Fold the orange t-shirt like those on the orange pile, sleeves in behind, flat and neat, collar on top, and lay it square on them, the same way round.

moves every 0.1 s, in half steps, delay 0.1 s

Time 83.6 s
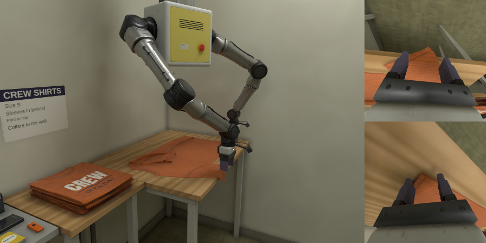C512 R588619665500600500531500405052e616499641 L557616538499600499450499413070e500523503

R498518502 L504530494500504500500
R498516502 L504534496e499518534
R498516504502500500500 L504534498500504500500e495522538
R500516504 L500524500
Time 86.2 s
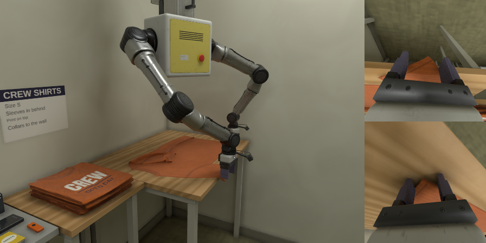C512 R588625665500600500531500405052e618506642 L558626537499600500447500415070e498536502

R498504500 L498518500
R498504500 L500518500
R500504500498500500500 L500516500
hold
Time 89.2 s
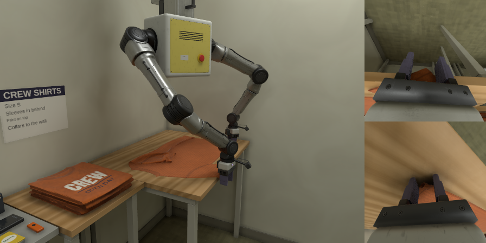C512 R587626666499600500531500405034e618507643 L557635537499600500446500416050e498540508

L500500498500500500496
R502504496500500498496
L500498498500500500496
R502504496498500500496
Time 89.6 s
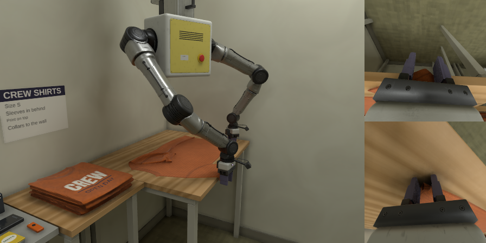C512 R587626666499600501531501405027e618507642 L557635537500600500446500416042e498540508

L500500500500500500496
R502504498498500498496
L500500500500500500496
R502504496500500498496
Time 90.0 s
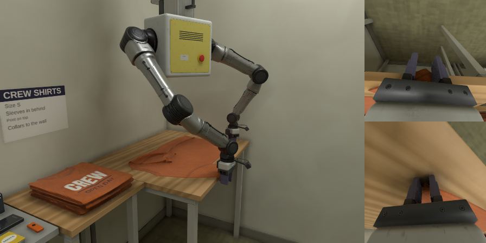C512 R588626666499600500531500405020e618507643 L557635537500600500446500416034e498540508

L500500498500500500496
R502504496500500500496
L500500498500500500496
R502504498498498498497
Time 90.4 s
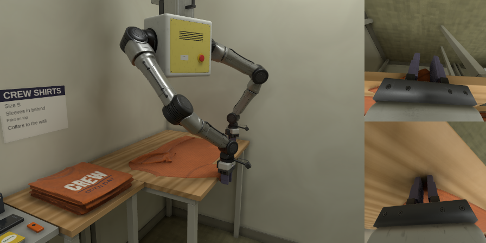C512 R587626666499600500530501405013e618507643 L557635537500600500446500416026e498540507

L500500500500500500496
R502504498500500498497
L500500500500500500496
R502504496500500500497
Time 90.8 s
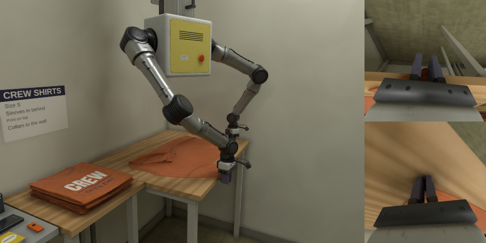C512 R588626666500600500531500405008e618507643 L557635537500600500446500416018e498540508

L500500498500500500496
hold
L498500498498500500497
R502504498500500498497
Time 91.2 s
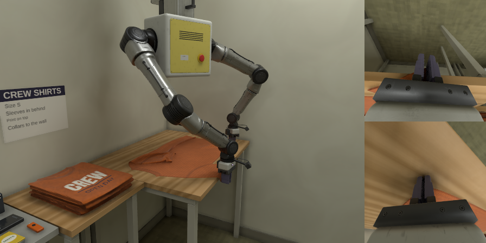C512 R588626666499600500531500405003e618507643 L557635537500600500446500416006e498540508

L500500500500500500497
hold
R502504498500500500506
hold
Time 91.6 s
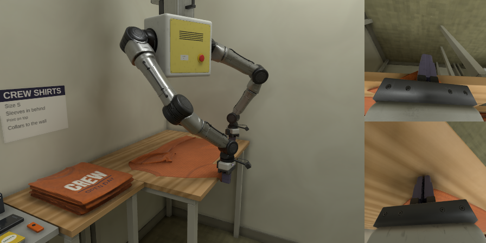C512 R588626666499600500531500405003e618507643 L557635537500600500446500416000e498540508

hold
hold
hold
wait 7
L500488498500500500540
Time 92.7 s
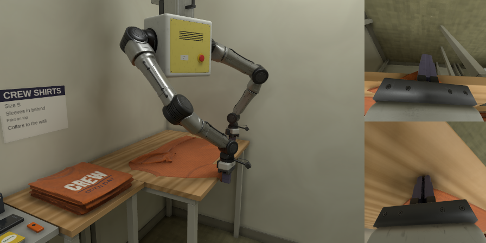C512 R588626666499600500531501405003e618507643 L557635537500600500446500416000e498540508

L502476498500500498540
L502464498500500498540
L500458500500502500540
L496454504500500500540
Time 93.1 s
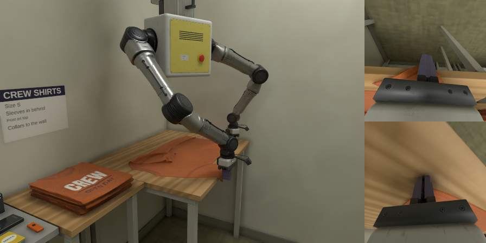C512 R588626666499600500531500405003e618507643 L557629537500600500446500416000e498538504

L490458510500500500540e489492474
L476470519500500500540
L467484527500500500533
L463500527
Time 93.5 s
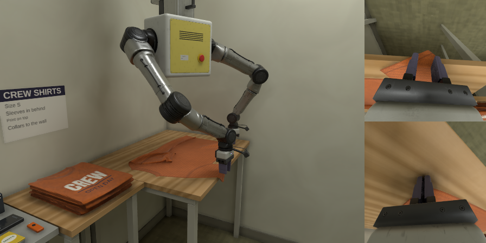C512 R588626666499600500531500405003e618507643 L554621540501600500445500416036e496536498

L467514525
L476522515
L488524506
L498516500
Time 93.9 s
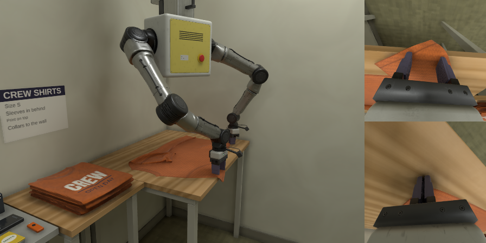C512 R588626666499600500531500405003e618507643 L548624544501600500445500416056e493538498

L498506500
L492502502
L486502506
L480502508
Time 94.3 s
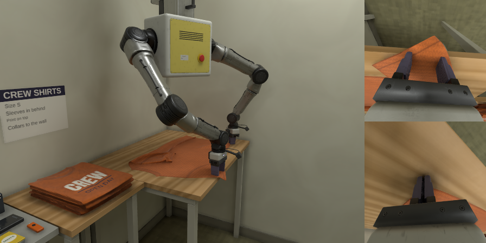C512 R588626666499600500531501405003e618507643 L547625544501600500445500416056e492539499

L478502510
L478502510
L478502512
L478502510
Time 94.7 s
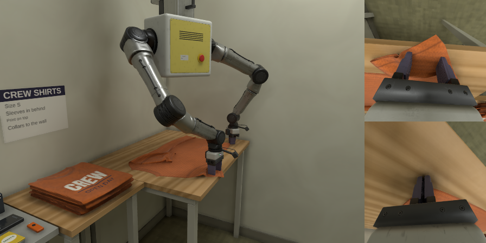C512 R588626666499600500531501405003e618507643 L543625546501600500445500416056e490539498

L480502508
hold
hold
hold
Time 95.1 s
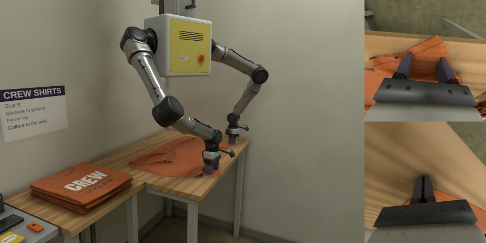C512 R588626666499600500531501405003e618507643 L540625548501600500445500416056e489540497

hold
L500494498500500502496e496502500
L502486498
L506482494500502502500
L514482488
L518488482500504500500
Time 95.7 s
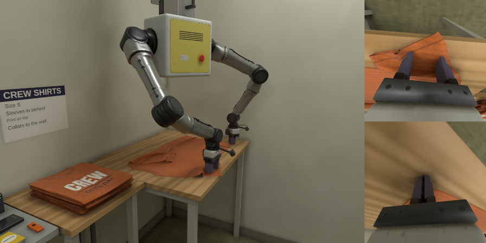C512 R588626666499600500531500405003e618507643 L541623547500600500445500416052e488540497

L522494478500504500500
L522500478
L524504477500502500500
L520512480500504500500
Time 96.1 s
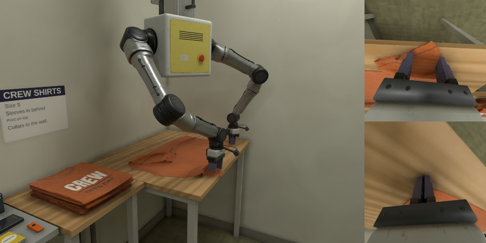C512 R588626666499600500531500405003e618507643 L545622543499600500443500418052e491537496

L516516484
L508518492500502500500
L504516496500502500500
L500512498
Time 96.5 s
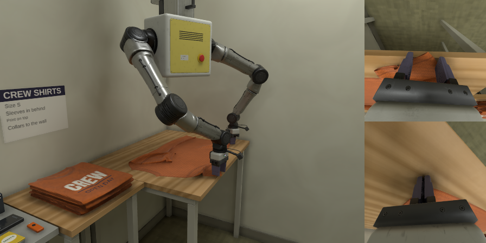C512 R588626666499600500531500405003e618507643 L548625540499600500441500419052e492538497

hold
L500504498
hold
L500504498498500500496
hold
L498504498500500500496
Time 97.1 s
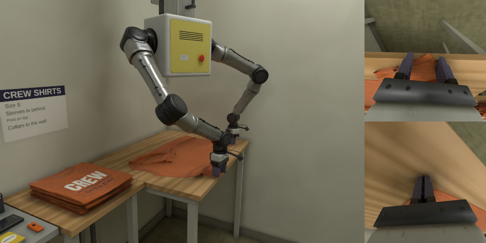C512 R588626666499600500531500405003e618507643 L548626540499600500441500419051e492538498

hold
L498504498498502500496
hold
L498504498498500500496
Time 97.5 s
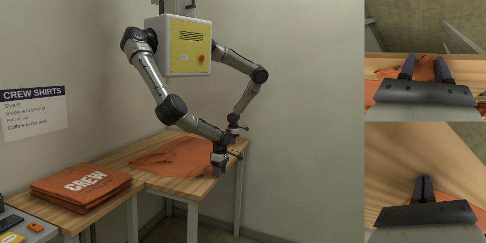C512 R588626666499600500531500405003e618507643 L548626540500600501441500420044e492538498

L498504498
L498504498498500502496
hold
L498504498500500500496
